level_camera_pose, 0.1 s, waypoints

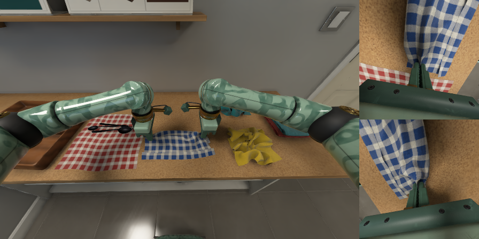R 100 408 308, -1 100 1, 1 -1 100, 2. L -124 412 298, 0 100 0, 0 0 -100, 3. Base. Head 0 46. Camera 1265, 0 72 70, 100 0 0
R525602327499600501501499600002 L469603324500600500500500400003 B500500500 E500500

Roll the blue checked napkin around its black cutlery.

R524602327498600501501499600004 L469603324499600501499501400004 E501497
